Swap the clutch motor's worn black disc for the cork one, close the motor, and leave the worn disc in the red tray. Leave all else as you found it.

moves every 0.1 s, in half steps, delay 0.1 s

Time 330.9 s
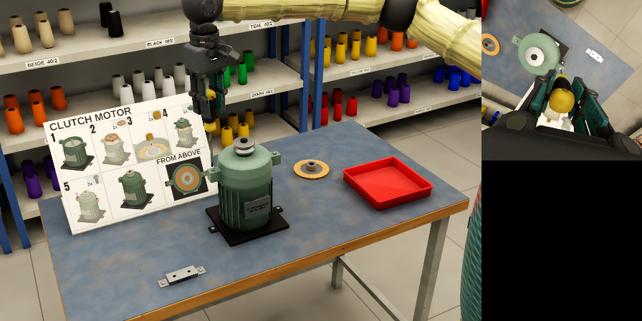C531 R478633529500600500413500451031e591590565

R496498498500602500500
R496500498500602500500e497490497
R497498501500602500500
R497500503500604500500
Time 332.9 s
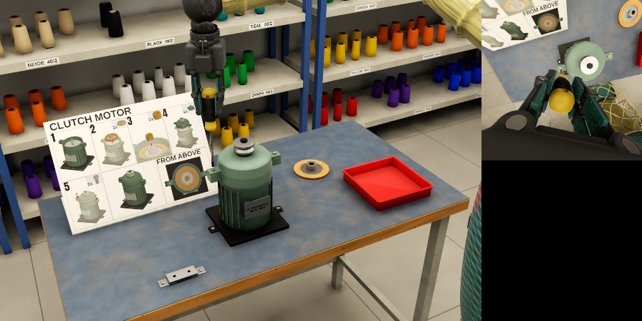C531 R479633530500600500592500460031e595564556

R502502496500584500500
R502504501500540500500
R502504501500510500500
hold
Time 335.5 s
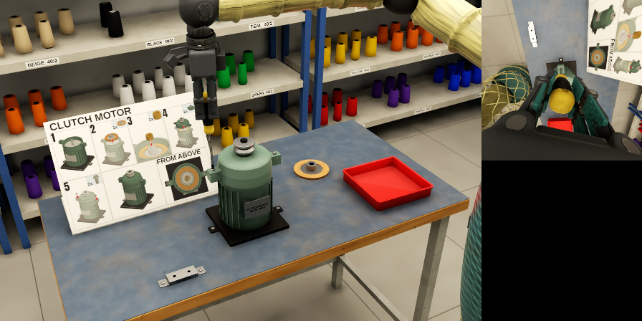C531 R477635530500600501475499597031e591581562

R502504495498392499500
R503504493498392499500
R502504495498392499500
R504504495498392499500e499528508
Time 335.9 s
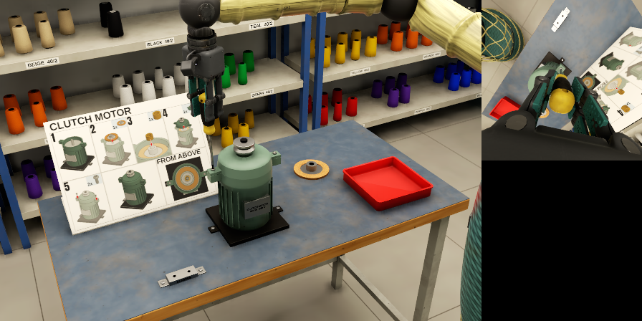C531 R477635529500600501409500541031e591585564

R503504497498394499500
R505504498498396499500
R504504500498396499500
R504504500498396499500
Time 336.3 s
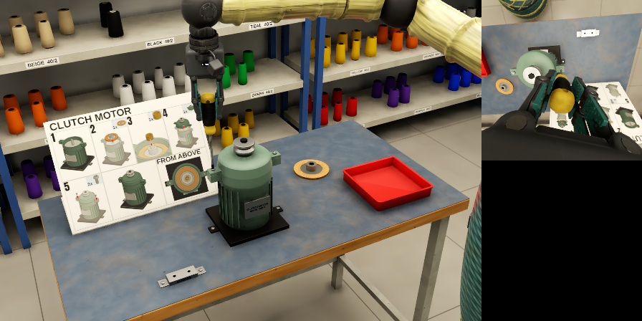C531 R478635528500600500403500474031e591589565

R504504502498396499500e498524505
R502504501500396500500
R502504501500420500500
R500504500500460500500
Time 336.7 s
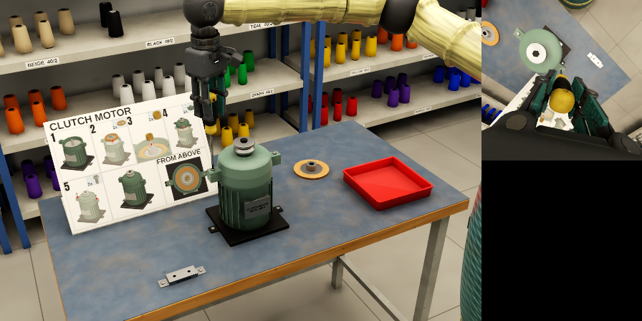C531 R479635529500600500443500418031e591593566

hold
hold
R499492497
R499484497500506500500
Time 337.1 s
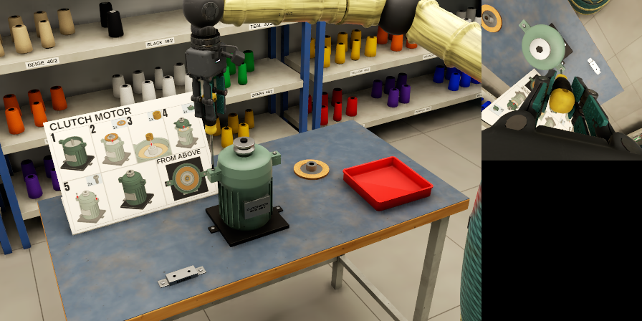C531 R479634529500600500447500415031e591593566

R499484497500542500500
R497492497500580500500
R495498496500598500500e500486496
R495500496500602500500
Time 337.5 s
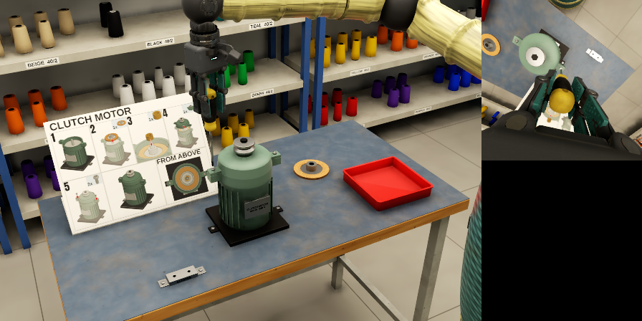C531 R478632528500600500409500459031e591589565

R496500498500602500500
R496498498500602500500e498486495
R496498500500602500500
R495500502500604500500
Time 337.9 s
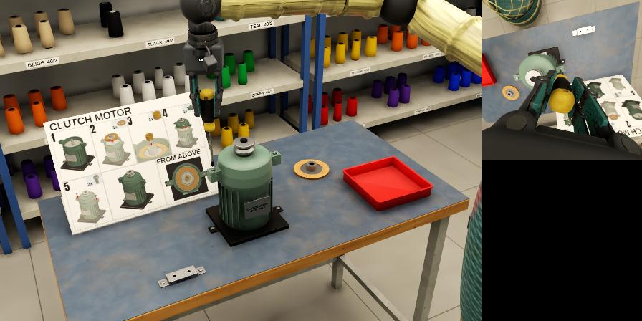C531 R477633528500600500403500525031e591586564

R497498503500606500500
R499498502500606500500
R498498504502606501500e504480495
R498500504500606500500
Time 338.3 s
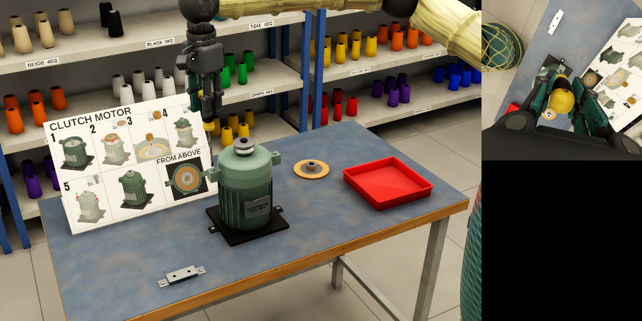C531 R477632529500600500450500587031e591581562

R498500504500606500500
R500498504500606500500
R502498505500606500500e504482495
R505498504500606500500
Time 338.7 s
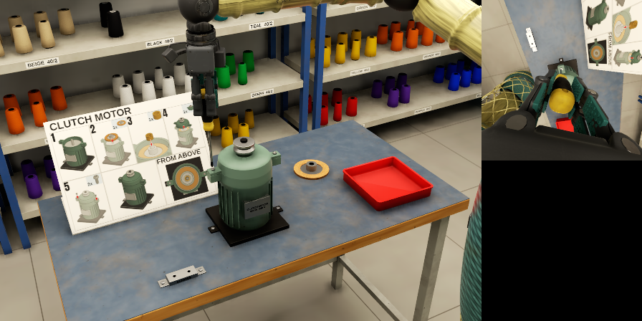C531 R477633530500600500528500596031e592577561

R502500505500608500500
R503498503500608500500
R506498501501606498500
R506498501500606500500
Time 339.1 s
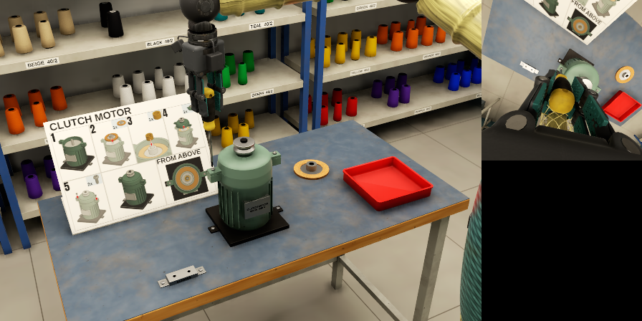C531 R478633531500600500593500538031e594570559

R504500500502606501500
R505498498500606500500e503472488
R506498496500606500500
R503500497500606500500
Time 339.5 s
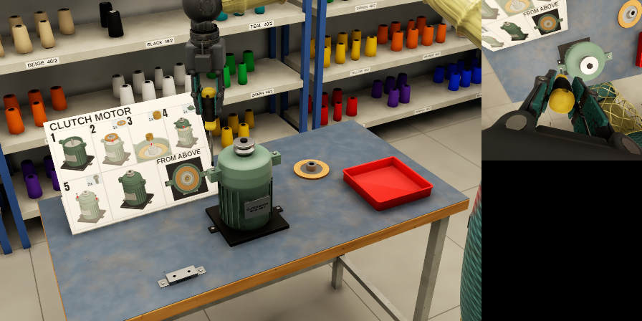C531 R479633531500600500592500460031e595564557

R503502497500582500500
R501504498500540500500
R502506501
R499502502500502500500
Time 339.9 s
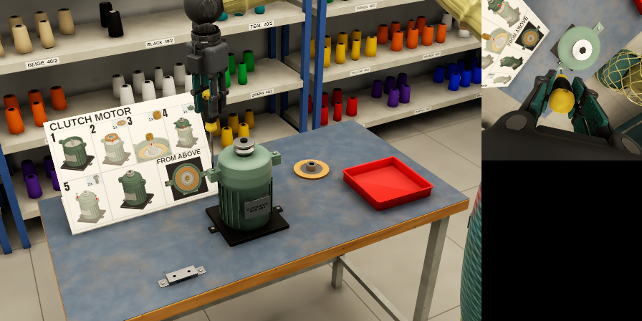C531 R479634531500600500577500436031e595560555

hold
hold
R501498498
hold
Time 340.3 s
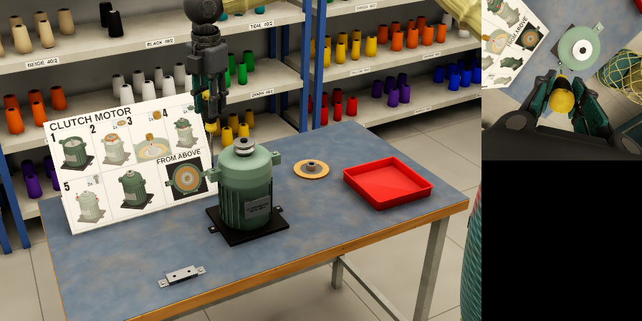C531 R479634531500600500577500436031e595560554

R500500500
R501506498
R501512498500492500500
R499508502500456500500
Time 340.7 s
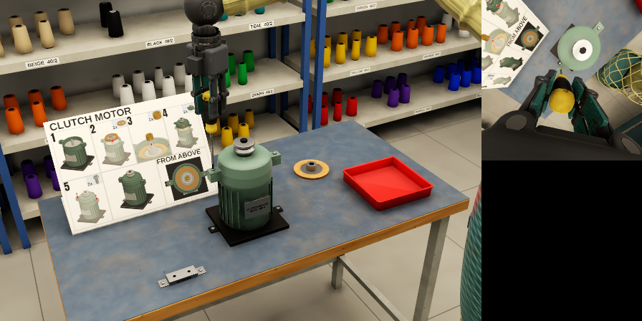C531 R479635531500600500578500438031e595561555

R497506503500416500500
R495506502501396498500e494542519
R495506502500392500500
R494506499498392499500
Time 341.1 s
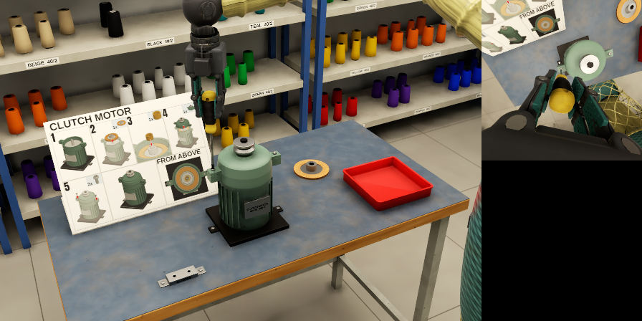C531 R478635531500600500600500502031e594568558

R495506498498392499500
R495506496500392500500
R495506496500392500500
R495506496498392499500
